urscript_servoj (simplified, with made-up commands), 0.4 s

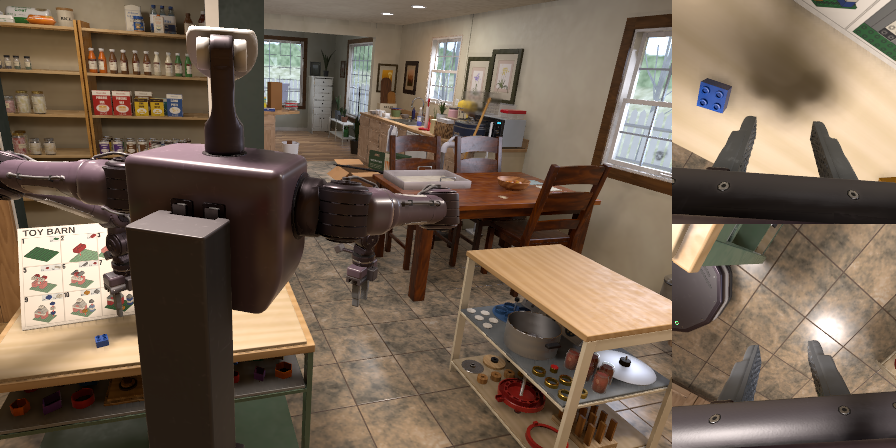R joints 80 39 -100 85 -73 -6 63, 509 -203 123, 0 0 -100, 96 -30 0, 44. L joints 86 97 -120 115 -58 -13 -14, 283 430 95, 0 -1 -100, 87 -49 1, 50. Torso joints 888. Base. Camera -696 -380 789, 92 20 -33, 23 -97 5
right: servoj([1.4019, 0.6770, -1.7530, 1.4796, -1.2694, -0.1073, 1.0993])
right: rq_move(154)
left: servoj([1.5003, 1.6857, -2.1004, 2.0157, -1.0071, -0.2345, -0.2514])
left: rq_move(138)
set_torso([0.888])
set_base([0.000, 0.000, 0.0000])

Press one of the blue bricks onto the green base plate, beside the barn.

right: servoj([1.4025, 0.6738, -1.7531, 1.4726, -1.2704, -0.1043, 1.0961])
left: servoj([1.4258, 1.8570, -2.1982, 1.9724, -0.8324, -0.2348, -0.7387])
set_torso([0.887])
set_base([0.000, 0.000, 0.0001])
